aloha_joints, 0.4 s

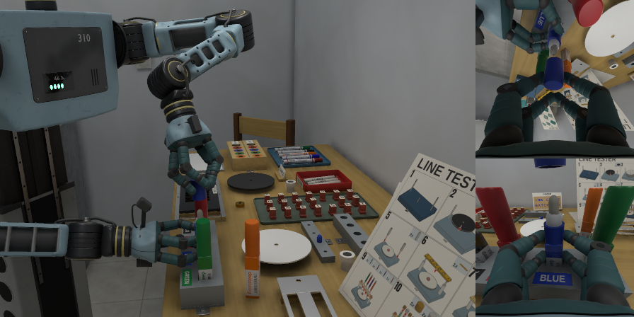R joints -2 32 -56 102 -100 -19 -150, 418 5 82, 77 62 -12, 63 -78 0, 19, tips 19 -18 130, 19 17 131, -19 16 130, -19 -18 131. L joints 98 28 -109 123 56 -65 -10, 436 3 209, 46 -21 -86, 42 91 0, 17, tips 19 16 129, 19 -18 130, -19 -5 130, -19 4 130. Torso joints 774. Base. Camera 865 -627 487, -47 84 -29, 88 48 -2
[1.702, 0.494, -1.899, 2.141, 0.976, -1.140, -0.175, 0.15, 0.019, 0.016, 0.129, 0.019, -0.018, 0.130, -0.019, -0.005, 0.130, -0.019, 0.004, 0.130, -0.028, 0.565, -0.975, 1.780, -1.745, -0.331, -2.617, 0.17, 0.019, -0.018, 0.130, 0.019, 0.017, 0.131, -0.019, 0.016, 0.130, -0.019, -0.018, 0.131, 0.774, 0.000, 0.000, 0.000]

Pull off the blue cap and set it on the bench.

[1.717, 0.494, -1.885, 2.143, 1.004, -1.149, -0.185, 0.02, 0.019, -0.018, 0.109, 0.019, 0.031, 0.089, -0.019, 0.038, 0.086, -0.019, -0.039, 0.085, -0.020, 0.565, -0.984, 1.770, -1.759, -0.338, -2.599, 0.03, 0.019, 0.021, 0.106, 0.019, -0.035, 0.079, -0.019, -0.034, 0.078, -0.019, 0.034, 0.078, 0.775, 0.000, 0.000, 0.000]
